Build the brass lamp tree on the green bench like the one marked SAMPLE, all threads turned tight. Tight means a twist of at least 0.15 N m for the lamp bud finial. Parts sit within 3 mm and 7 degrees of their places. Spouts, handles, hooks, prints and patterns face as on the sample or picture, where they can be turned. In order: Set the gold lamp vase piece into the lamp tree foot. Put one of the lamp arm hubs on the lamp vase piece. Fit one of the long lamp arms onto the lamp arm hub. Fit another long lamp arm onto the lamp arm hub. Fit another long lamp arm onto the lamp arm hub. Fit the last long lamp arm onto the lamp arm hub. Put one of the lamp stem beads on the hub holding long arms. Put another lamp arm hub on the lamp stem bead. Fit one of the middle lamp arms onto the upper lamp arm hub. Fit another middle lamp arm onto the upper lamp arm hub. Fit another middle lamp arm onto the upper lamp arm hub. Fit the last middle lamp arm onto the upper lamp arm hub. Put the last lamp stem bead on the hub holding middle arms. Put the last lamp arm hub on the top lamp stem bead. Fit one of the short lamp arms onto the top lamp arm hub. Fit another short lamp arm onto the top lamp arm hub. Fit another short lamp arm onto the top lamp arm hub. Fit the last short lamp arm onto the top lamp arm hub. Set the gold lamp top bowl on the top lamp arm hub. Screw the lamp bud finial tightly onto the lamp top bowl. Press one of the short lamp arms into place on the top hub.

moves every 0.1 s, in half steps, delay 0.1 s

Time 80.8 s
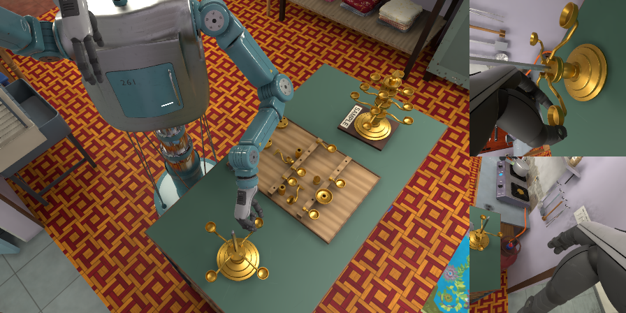C557 R418621393500600500515500401096t515488623i521606624m504606625e343587404 L501747347546586479546497589020t516479624i515432626m507455563e521705443

Lt500507500i500491500m500501504
Lt500505500i500491500m500502507
Lm500501509
hold
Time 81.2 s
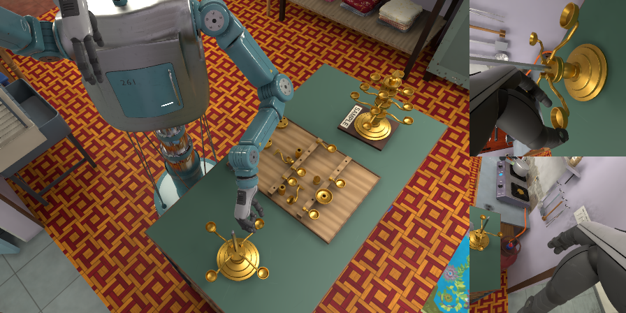C557 R418621393500600500515500401096t515488623i521606624m504606625e343587404 L501747347546586479546497589029t515484624i515423626m507457568e521705443

Lm499499504
hold
L498494501m500500502
L495482503
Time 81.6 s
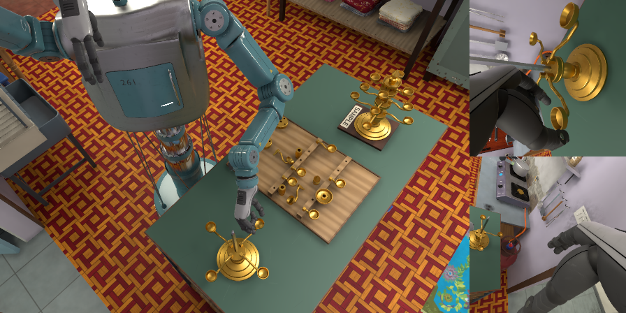C557 R418621393500600500515500401096t515488623i521606624m504606625e343587404 L501747347546586479546497589030t515485624i515422626m506456573e521705443

L501474511503498505500
L513474528507494514500
L528480544512488526500
L539492558516484535500
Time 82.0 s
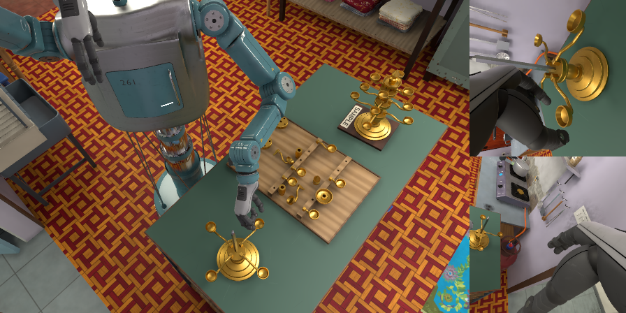C557 R418621393500600500515500401096t515488623i521606624m504606625e343587404 L502742351541590483543497590030t515485624i515422626m506457574e525702447

L547502564517480546500
L554512570518476556500
L558518571519472563500
L558522571516472566500
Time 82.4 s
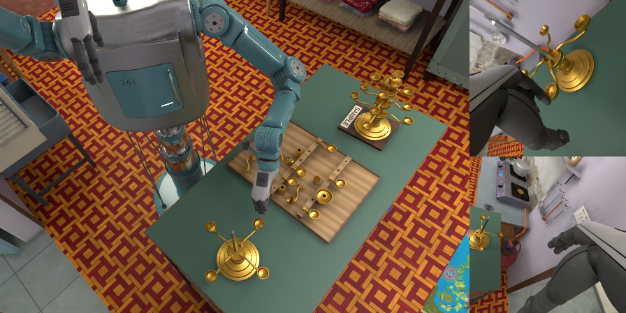C557 R418621393500600500515500401096t515488623i521606624m504606625e343587404 L512743366508600499530498595030t515485624i515422626m506457574e534695460

L555526568512472563500
L552530563508474558500
L544534555506478549500
L535538546502484540500
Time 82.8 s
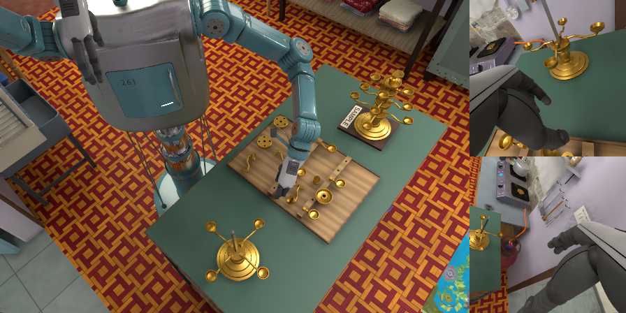C557 R418621393500600500515500401096t515488623i521606624m504606625e343587404 L522749380464593504511500599030t515485624i515422626m506457574e537692472

L524538535501488529500
L515536522501492521500
L507526512501496513500
hold
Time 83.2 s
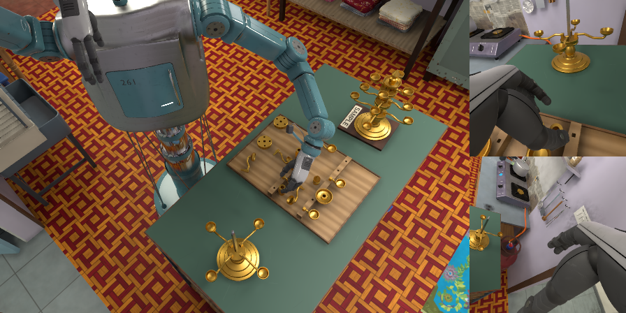C557 R418621393500600500515500401096t515488623i521606624m504606625e343587404 L526756386446584502503500600030t515485624i515422626m506457574e533696474

hold
hold
L499520498t500495500i500505500
L499540498501498498500
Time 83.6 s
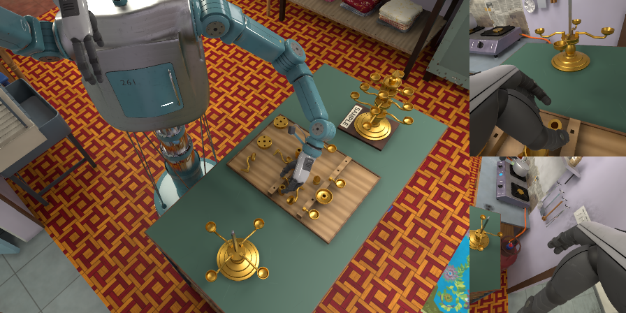C557 R418621393500600500515500401096t515488623i521606624m504606625e343587404 L526757386446584501503500600030t515485624i515422626m506457574e532697473

L498542499t500495500i500505500
L500528500t500496500i500506500
L500514500t500496500i500506500
L500506500t500496500i500506500
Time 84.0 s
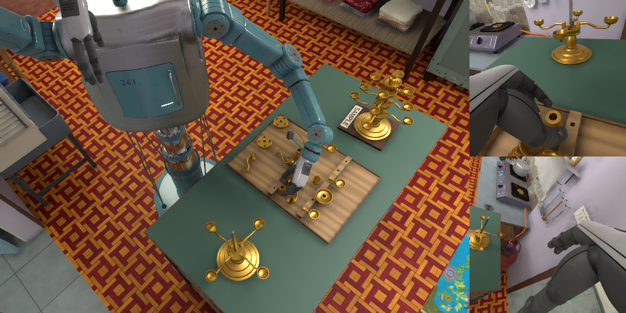C557 R418621393500600500515500401096t515488623i521606624m504606625e343587404 L526764386446584501502500600021t516479624i515429626m506457574e530700471

Lt500496500i500506500
Lt500496500i500506500
Lt499496500i500506500
Lt499495500
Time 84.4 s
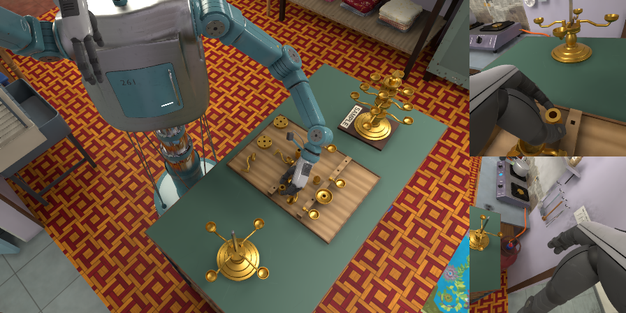C557 R418621393500600500515500401096t515488623i521606624m504606625e343587404 L526765386446584501502500600013t516474624i515436626m507457574e530700471

Lt500495500i500500499
Lt500495499i501507498m500500499
Lt501491497i502512496m500500497
Lt501487496i503517495
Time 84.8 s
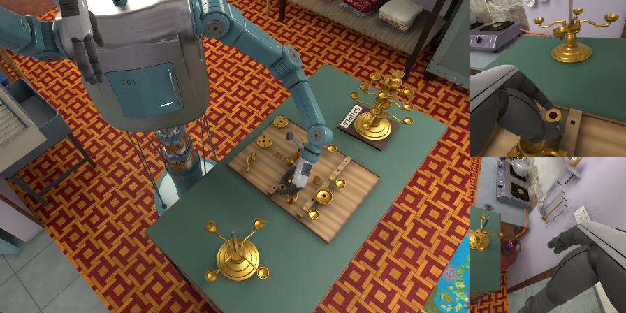C557 R418621393500600500515500401096t515488623i521606624m504606625e343587404 L526765386446584501502500600010t515472625i515438626m507457574e530700471

Lt501486496m500500497
Lt501485496m500500497
Lm500500497
Lm500500497
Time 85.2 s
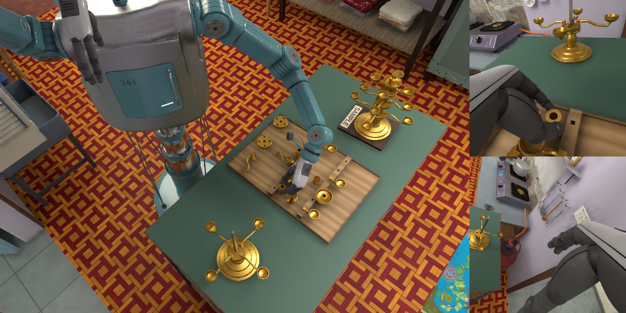C557 R418621393500600500515500401096t515488623i521606624m504606625e343587404 L526765386446584501502500600009t515472624i516439625m507456569e530700471

hold
L500488500t502485496m500500497
L500470500
L499444496m500500497
L494424490
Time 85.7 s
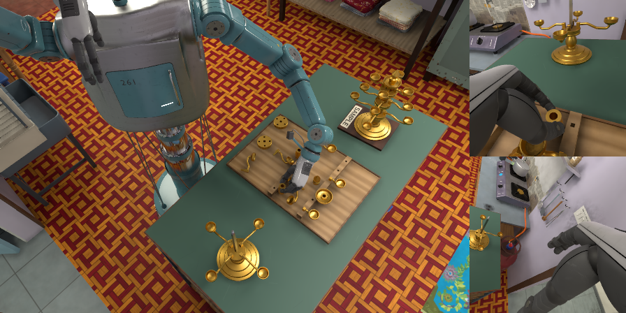C557 R418621393500600500515500401096t515488623i521606624m504606625e343587404 L526761386446584501502500600009t515472624i516439625m507456566e532698473

L485406478m500499498
L475394462500498500500
L464390447499496502500
L456392437
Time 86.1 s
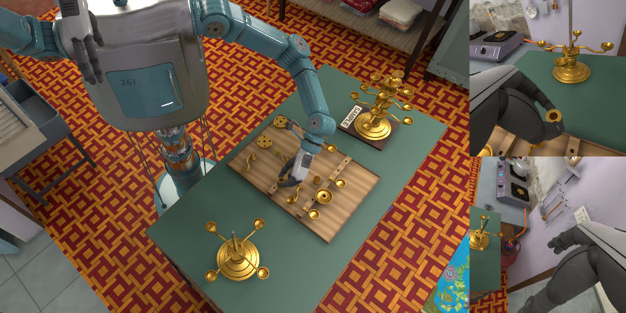C557 R418621393500600500515500401096t515488623i521606624m504606625e343587404 L522741380447585501501500600010t515472624i516439625m507455564e538689473

L452400430502496501500
L448406422500496500500
L444412415499496502500
L440418412499496502500
